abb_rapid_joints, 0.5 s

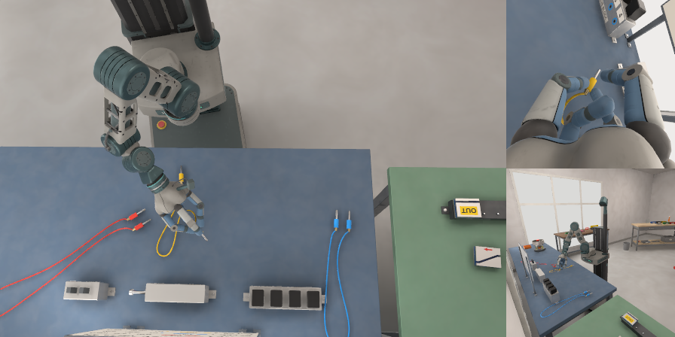R joints -20 66 15 146 -50 2 23, 585 46 62, 67 41 -62, 52 -86 -1, 9, tips 0 -16 158, 37 0 158, 0 12 157, 24 0 99. Torso joints 552. Base. Camera 833 244 1292, -31 0 -95, 16 99 -5
MoveAbsJ [-20.0,65.6,14.6,146.2,-49.8,2.2,23.3], vmax, fine, tool0;
g_MoveTo 9.0;
Set_thumb [0.0,-16.4,158.2];
Set_index [36.6,0.0,157.8];
Set_middle [0.0,11.5,157.0];
Set_ring [23.7,0.0,98.6];
Set_torso [552.0];
Set_base [0.0,0.0,0.0];

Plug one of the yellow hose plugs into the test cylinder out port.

MoveAbsJ [-45.2,77.8,14.5,139.5,-32.4,-14.2,51.8], vmax, fine, tool0;
g_MoveTo 0.0;
Set_thumb [0.0,-14.3,156.8];
Set_middle [0.0,7.7,155.2];
Set_ring [23.7,0.0,99.4];
